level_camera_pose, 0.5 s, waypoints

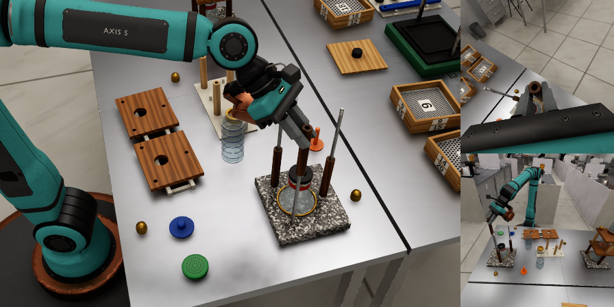R 142 692 656, 62 71 -35, -49 0 -87, 19. Base. Camera 1008, 0 75 67, 100 0 0
R535673414562571465451500413019 B500500500

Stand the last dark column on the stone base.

R535705414562571466452500413009
